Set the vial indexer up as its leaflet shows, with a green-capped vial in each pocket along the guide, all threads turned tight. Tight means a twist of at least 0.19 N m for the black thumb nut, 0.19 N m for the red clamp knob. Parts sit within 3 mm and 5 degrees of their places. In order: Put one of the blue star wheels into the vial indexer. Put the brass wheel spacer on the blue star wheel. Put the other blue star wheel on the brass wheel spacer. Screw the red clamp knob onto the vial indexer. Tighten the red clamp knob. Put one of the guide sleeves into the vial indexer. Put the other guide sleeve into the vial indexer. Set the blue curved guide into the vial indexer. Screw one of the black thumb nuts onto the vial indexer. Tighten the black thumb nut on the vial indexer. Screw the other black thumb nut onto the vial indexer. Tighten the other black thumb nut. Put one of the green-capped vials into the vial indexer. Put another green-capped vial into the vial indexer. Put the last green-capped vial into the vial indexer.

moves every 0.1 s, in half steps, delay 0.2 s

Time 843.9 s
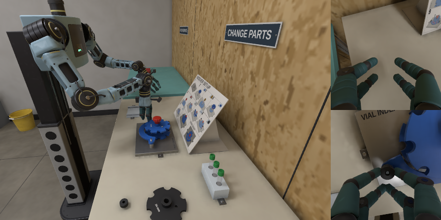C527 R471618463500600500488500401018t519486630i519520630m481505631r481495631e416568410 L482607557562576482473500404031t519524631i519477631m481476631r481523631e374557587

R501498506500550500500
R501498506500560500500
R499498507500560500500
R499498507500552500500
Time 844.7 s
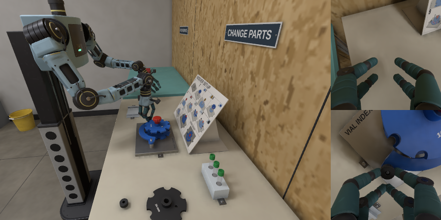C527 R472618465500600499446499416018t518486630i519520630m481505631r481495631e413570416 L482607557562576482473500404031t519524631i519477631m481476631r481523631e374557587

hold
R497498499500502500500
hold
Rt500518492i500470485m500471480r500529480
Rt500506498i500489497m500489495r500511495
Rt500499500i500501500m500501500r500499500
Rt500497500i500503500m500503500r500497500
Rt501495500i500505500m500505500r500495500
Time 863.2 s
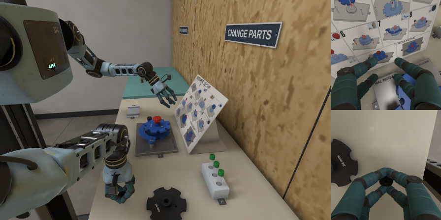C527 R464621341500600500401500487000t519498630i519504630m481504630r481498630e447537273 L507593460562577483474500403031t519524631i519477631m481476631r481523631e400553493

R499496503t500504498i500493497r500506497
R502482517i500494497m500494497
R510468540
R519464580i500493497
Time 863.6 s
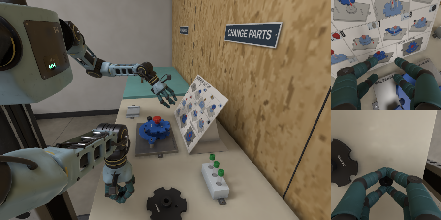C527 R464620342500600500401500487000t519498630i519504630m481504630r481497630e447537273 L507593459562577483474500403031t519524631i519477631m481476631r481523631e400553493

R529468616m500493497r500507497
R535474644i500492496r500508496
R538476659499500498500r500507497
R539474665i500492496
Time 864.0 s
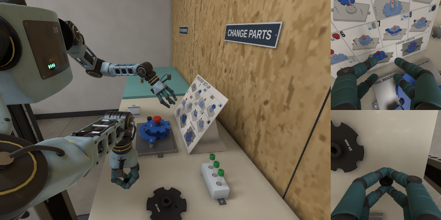C527 R467616353500600500401500487000t519498630i519505630m481504630r481497630e452539279 L507593459562577484474500403031t519524631i519477631m481476631r481523631e400553493

R540472667499500498500t499506497i500491495m500491495r500509495
R537470666i500490495m500490495r500510495
R539468665t499507496i500489494m500489494r500511494
R537468661t499507496i500488494m500488494r500512494
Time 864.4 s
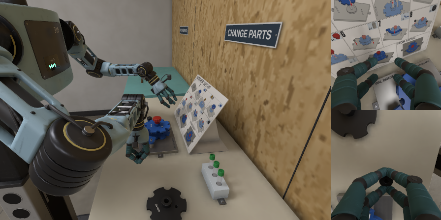C527 R475612382500600498401500487000t519498630i519504630m481504630r481497630e464547307 L507593460562577484474500403031t519524631i519477631m481476631r481523631e400553493

R535474653
R527492621
R519512585501500497500
R511518546
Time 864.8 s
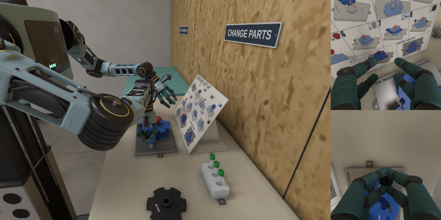C527 R480608405499600498401499488000t519498630i519504630m481504630r481497630e467546331 L507593460562577483474500403031t519524631i519477631m481476631r481523631e399553493

hold
hold
Rt500506497i500490495m500490495r500510494
Rt500505498i500492497m500492496r500508496
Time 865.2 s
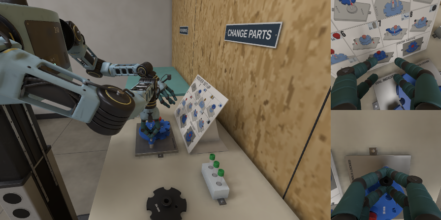C527 R482611411500600498401500487000t519498630i519504630m481504630r481497630e466546338 L507593460562577483474500403031t519524631i519477631m481476631r481523631e400553493

hold
hold
R500502496503500501500i500492496
R500506496505500502500i500493496m500493497r500507496
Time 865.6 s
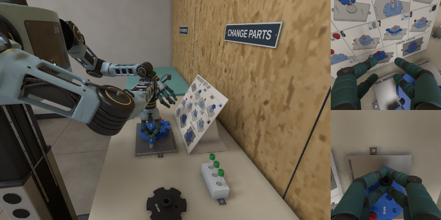C527 R482611412500600498401500487000t519498630i519504631m481504630r481497630e466546338 L507593460562577483474500403031t519524631i519477631m481476631r481523631e399553493

R500512496t499504498
R500514496t499505498i500492496
R501516497m500492496r500508496
R499516498
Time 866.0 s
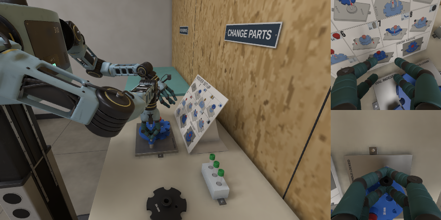C527 R482612411500600500401500487000t519498630i519504630m481503630r481497630e466546337 L507593460562577483474500403031t519524631i519477631m481476631r481523631e399553493

R499518498t499504498m500493497
R498518496i500493497m500494497r500507497
R498516496m500493497r500508497
Rt500505498i500491496m500492496r500509496
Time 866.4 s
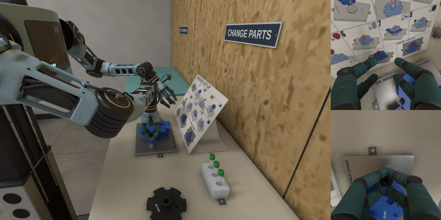C527 R482615412500600500401500487000t519498630i519504630m481503630r481497630e465547337 L507593460562577483474500403031t519524631i519477631m481476631r481523631e399553493

Rt500506497i500490495m500490495r500510495
R500502496m500490495
Rt499505497i500490495m500491495r500509495
Rt499506497i500488494m500489494r500510494
R500502496500504500500t499509495i500484492m500486492r500514492
R500502496500528500500t499510495i500483491m500484491r500516491
R500502496500558500500
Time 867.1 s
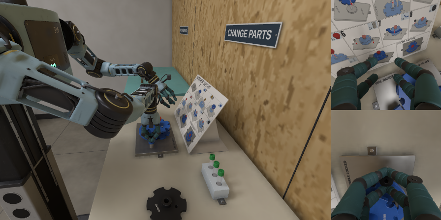C527 R482616412500600500401500487000t519498630i519505630m481504630r481498630e465547338 L507593460562577483474500403031t519524631i519477631m481476631r481523631e400553493

R497502495500594500500m500483491
R497502495500620500500i500483490e487518500
R495502496500638500500
R495502496500646500500
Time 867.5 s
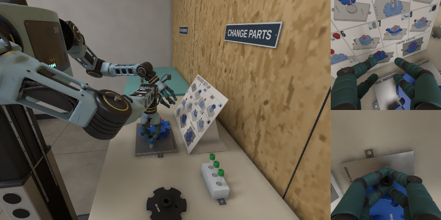C527 R482616412500600501401500510000t519498630i519505630m481505630r481499629e464549338 L507593460562577483474500403031t519524631i519477631m481476631r481523631e400553493

R495502498500650500500
R495502498500650500500
R496502500500652500500
R496502500500652500500t500512494
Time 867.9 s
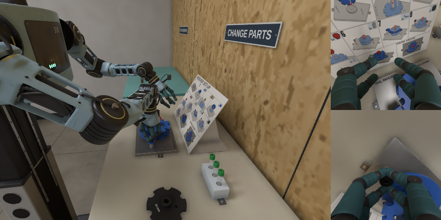C527 R482616412500600501440499580000t519498630i519504630m481505631r481499629e460553338 L507593460562577483474500403031t519524631i519477631m481476631r481523631e400553493

R496502500500652500500
R496502500500652500500
R496502502500652500500
R496502502500652500500t499511494i500485492m500483491r500514492
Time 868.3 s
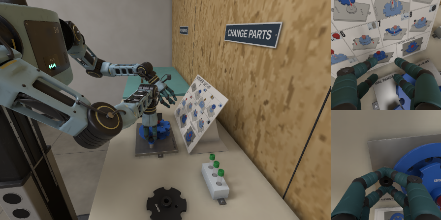C527 R482616412501600501506499600000t519497631i519504630m481505631r481499629e456557339 L507593460562577483474500403031t519524631i519477631m481476631r481523631e400553493

R498502501500652500500t499513493i500484491m500482489r500515491e468518521
R498502501500652500500m500482490
R498502501500652500500
R499502503500652500500t499513493
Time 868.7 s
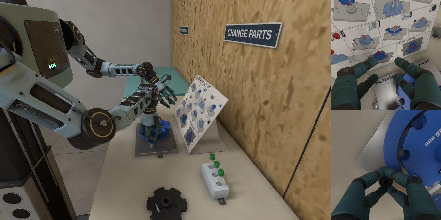C527 R482616412501600500581499558000t519496631i519504630m481505631r481499629e450561342 L507593460562577483474500403031t519524631i519477631m481476631r481523631e400553493

R499502503500652500500t499514493e471512522
R499500503500652500500t499514493e482506516
R501500502499650498500t499515493m500481489e491502509
R501500502499650498500e498500505
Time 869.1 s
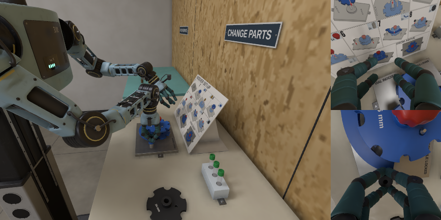C527 R482616412500600500600500492000t519495631i519505630m481506631r481499629e445563345 L507593460562577483474500403031t519524631i519477631m481476631r481523631e400553493

R503500501499652498500e503498501
R503500501500652500500e503498501
R502500499500652500500r500513493e500498500
R504500498500646500500e496500502
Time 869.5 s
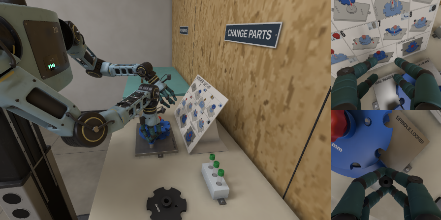C527 R482616412500600499565500424000t519495632i519505630m481507632r481500628e444563345 L506593460562577483474500403031t519524631i519477631m481476631r481523631e400553493

R504500498500630500500e498500501
R504500498499604498500
R503500496499570498500
hold
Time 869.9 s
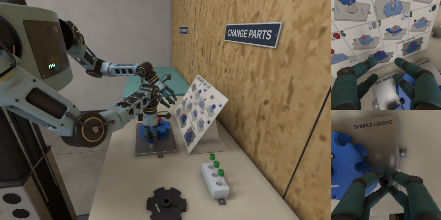C527 R482616412499600500486500401000t519495632i519505630m481508632r481501628e444564345 L506593460562577483474500403031t519524631i519477631m481476631r481523631e400553493

hold
hold
hold
hold
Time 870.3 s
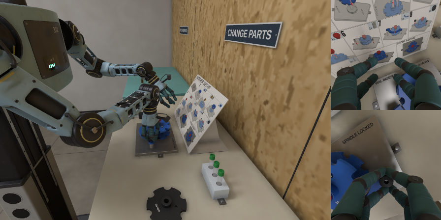C527 R482616412499600500465500406000t519495632i519505630m481508632r481501628e443564346 L506593460562577483474500403031t519524631i519477631m481476631r481523631e400553492

hold
Rt499509495i500489494m500483491r500506497
Rt499498498i500500499m500495496r500494501
Rt500491499i500509501m500504498r500485503
Rt500490500i500509501m500507499r500484503
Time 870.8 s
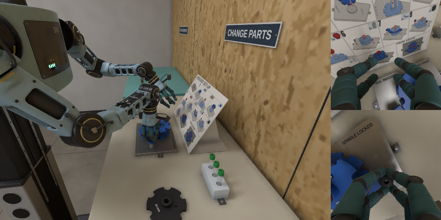C527 R482617412500600500464499407000t519494631i519506630m481508632r481501628e443564346 L506593460562577483474500403031t519524631i519477631m481476631r481523631e400553492

Rm500509501r500483504
R502498499i500505501m500505501r500486503
Rt500499500r500490501
R497498499502496499500r500499500
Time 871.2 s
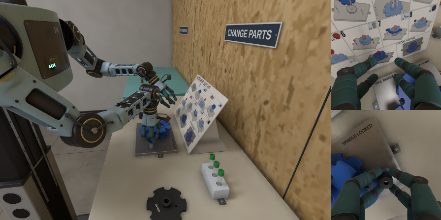C527 R482617412500600500464499407012t519485631i519514631m481514631r481486631e443564346 L507593460562577483474500403031t519524631i519477631m481476631r481523631e400553492

R496496497502472499500r500503499
R496494497502444499500r500505500
R499490498500408500500e531486486
R499488498501382502500r500502500e541480483
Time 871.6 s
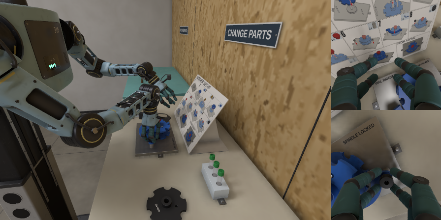C527 R482616412500600500474500403014t519485631i519515631m481516631r481483631e444564345 L507593460562577483474500403031t519524631i519477631m481476631r481523631e400553493

R499490498501364502500e544476481
R498492496501356502500
R498494496503354501500
R498496496503354501500
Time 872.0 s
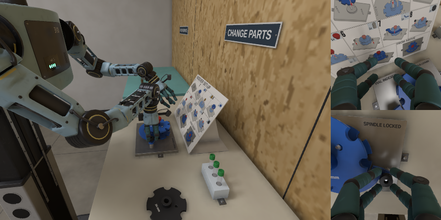C527 R482615412500600500539500408014t519485631i519515631m481516631r481485631e450561342 L507593460562577483474500403031t519524631i519477631m481476631r481523631e400553493

R498498496503352501500
R498498496500352500500
R499498498500352500500e536470490
R498498496500352500500
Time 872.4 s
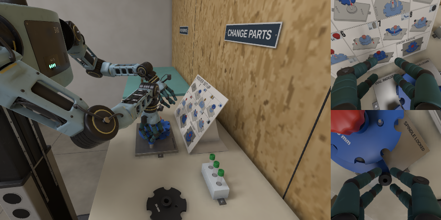C527 R482615412500600500592500462014t519485631i519515631m481516631r481485631e455558340 L507593460562577483474500403031t519524631i519477631m481476631r481523631e400553493

R498498496501352502500
R498498496501352502500
R499498498501352502500
R499498498503352501500
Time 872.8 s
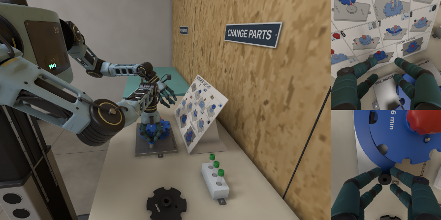C527 R482615412500600500592500538014t519485631i519515631m481516631r481485631e460554339 L507593460562577483474500403031t519524631i519477631m481476631r481523631e400553493

R499498498503352501500e526468498
R498498496500352500500
R498496496500352500500
R498498496500352500500
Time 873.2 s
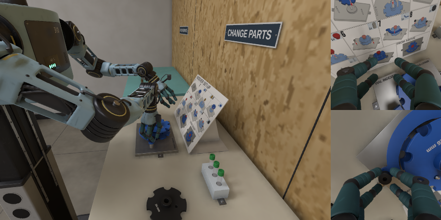C527 R482615412500600500538500592014t519485631i519515631m481516631r481485631e463549338 L507593460562577483474500403031t519524631i519477631m481476631r481523631e400553493

R497498499500352500500
R497498499500352500500
R499498498500352500500
R498498496500352500500e518472504
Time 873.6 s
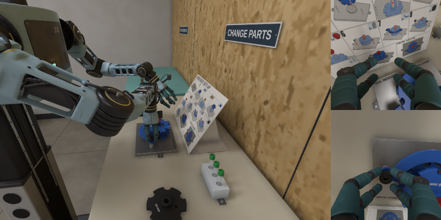C527 R482614412500600500462500592014t519485631i519515631m481516631r481485631e466545338 L507593460562577483474500403031t519524631i519477631m481476631r481523631e399553493

R498496496501352502500
R496498497501352502500
R496498497500352500500
R499498498502350499500
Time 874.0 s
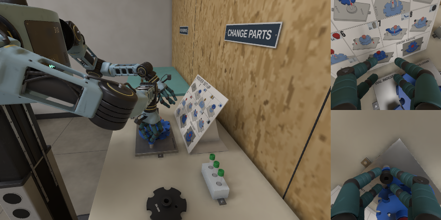C527 R482614412500600500408500539014t519485631i519515631m481516631r481485631e469541338 L507593460562577483474500403031t519524631i519477631m481476631r481523631e399553493

R499498498502350499500
R499500498502352499500
R496502497500352500500e509478509
R496506497500356500500
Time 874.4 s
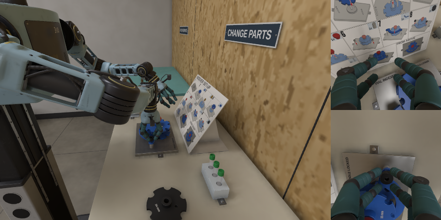C527 R482614412500600500408500462014t519485631i519515631m481516631r481485631e470538339 L507593460562577483474500403031t519524631i519477631m481476631r481523631e399553493

R499506498500374500500
R499506498502396499500t500505500i500495500m500494500r500505500
R498504496502432499500
R498502496t500505500i500495500m500494500r500505500
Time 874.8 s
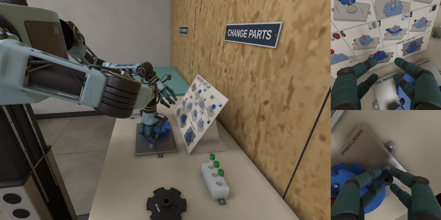C527 R482615412500600500448500415014t519485631i519515631m481515631r481485631e471536340 L507593460562577483474500403031t519524631i519477631m481476631r481523631e400553493

Rt500505500i500494500m500494500r500506500
Rt500505500i500495500m500494500r500505500
R499500498500498500500t500505500i500494500m500499500r500506500
R499500498500504500500t500501499i500497498m500496498r500504498
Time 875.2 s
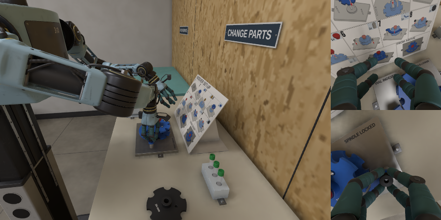C527 R482616412500600500468500405001t519491631i519509631m481509632r481491631e471536340 L507593460562577483474500403031t519524631i519477631m481476631r481523631e400553493

R499500498500528500500t500504497i500492495m500490494r500509495
R499500498500560500500t500508495i500486492m500483491r500514492
R499498498500596500500t500510495i500483491m500481490r500516491
R499498498500622500500t500510495i500483491m500481490r500516491e495510498
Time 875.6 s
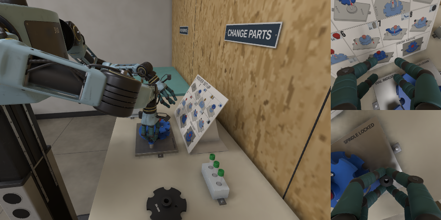C527 R482616412500600500459500409000t519494630i519506630m481507631r481495630e471536340 L507593460562577483474500403031t519524631i519477631m481476631r481523631e400553493

R499498498500640500500
R499498498500648500500
R499498498500652500500
R499498498500652500500
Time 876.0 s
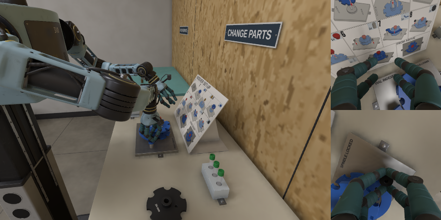C527 R482616412500600500416500446000t519494630i519505630m481507631r481495630e470538339 L507593460562577483474500403031t519524631i519477631m481476631r481523631e400553493

R499498498500652500500
R499498498500652500500e488518499
R499498498500652500500
R499498498500652500500
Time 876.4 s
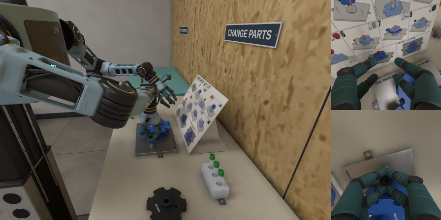C527 R482616412500600500403500523000t519494630i519505630m481506631r481495630e469541338 L507593460562577483474500403031t519524631i519477631m481476631r481523631e400553493

R497498499500654500500
R499498498500654500500
R499498498500654500500
R499500498500652500500e483524502
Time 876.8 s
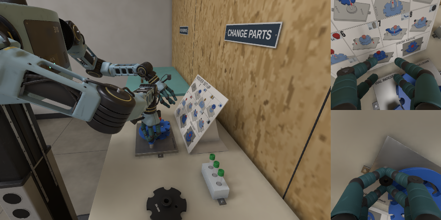C527 R482616412500600500459500591000t519494630i519505630m481506630r481495630e466546338 L507593460562577483474500403031t519524631i519477631m481476631r481523631e400552493

R499498498500652500500
R500498500500652500500
R499500498500654500500
R499500498500654500500
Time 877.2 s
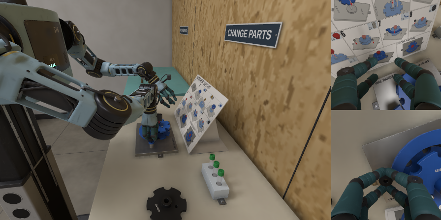C527 R482616412500600500537500593000t519494630i519505630m481506630r481495630e463550338 L507593460562577483474500403031t519524631i519477631m481476631r481523631e400553493

R499500498500654500500e477526503
R499500498500652500500
R499500498500652500500
R499498498500652500500
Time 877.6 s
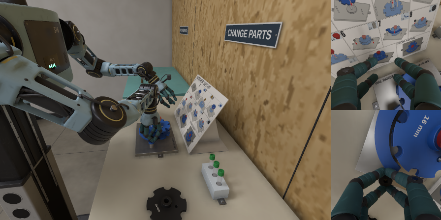C527 R482616412500600500589500546000t519494630i519505630m481506630r481495630e460553339 L507593460562577483474500403031t519524631i519477631m481476631r481523631e400553493

R499500498499652498500
R497500499499654498500
R497500499499654498500e466522513
R497500499499654498500
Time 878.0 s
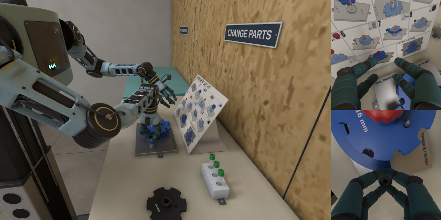C527 R482616412499600500595501469000t519494630i519505630m481506630r481495630e456557340 L507593460562577483474500403031t519524631i519477631m481476631r481523631e400553493

R497500499499652498500
R499500498500648500500
R500500500500630500500
R500500500500608500500e474512516
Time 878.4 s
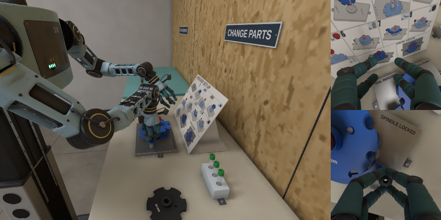C527 R482616412500600500542500409000t519494630i519505630m481506630r481495630e450561342 L507593460562577483474500403031t519524631i519477631m481476631r481523631e400553493

R500500500499570498500
R499500498499540498500
hold
hold
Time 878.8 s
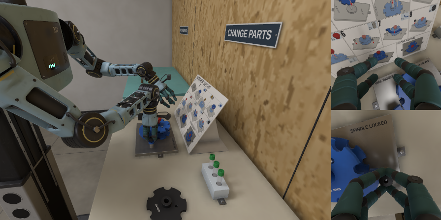C527 R482616412500600500489500401000t519494630i519505630m481506630r481495630e445563344 L506593460562577483474500403031t519524631i519477631m481476631r481523631e400553493

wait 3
R500498500t499506497i500490495m500488494r500509495
Rt499497500i500501499m500500498r500498499
Rt500492501i500509501m500508500r500491501
Rt500492501i500510501m500508500r500490501
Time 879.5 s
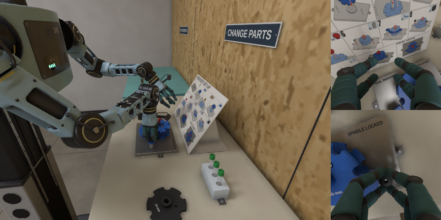C527 R482616412500600500484500401000t519494630i519505630m481506630r481495630e445564344 L507593460562577483474500403031t519524631i519477631m481476631r481523631e400553493

Rt500494501m500508501r500491502
Rr500494501
Rm500502501r500498501
R496498497500494500500
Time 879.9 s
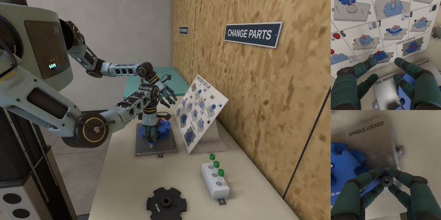C527 R482616412500600500484500401012t519486631i519514631m481514631r481486631e445563344 L507593460562577483474500403031t519524631i519477631m481476631r481523631e400553493

R496496497500470500500
R498494496500440500500
R499490498500404500500
R499490498500378500500e538480482
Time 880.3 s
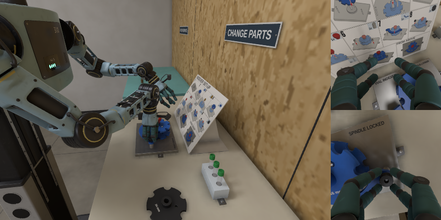C527 R482616412500600500488500401013t518485631i519515631m481515631r481485631e445563344 L507593460562577483474500403031t519524631i519477631m481476631r481523631e400553493

R499490498502360499500e543476482
R498494496500352500500e543474482
R498496496501350502500
R498498496501348502500
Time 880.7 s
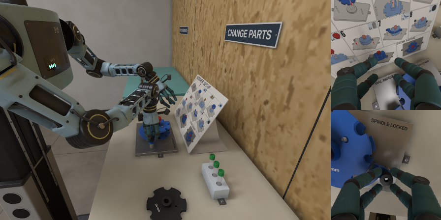C527 R482615412501600500543500410013t518485631i519515631m481515631r481485631e450561342 L507593460562577483474500403031t519524631i519477631m481476631r481523631e400553493

R498498496501348502500
R499498498501348502500
R498498496500348500500e534468491
R499498498500346500500
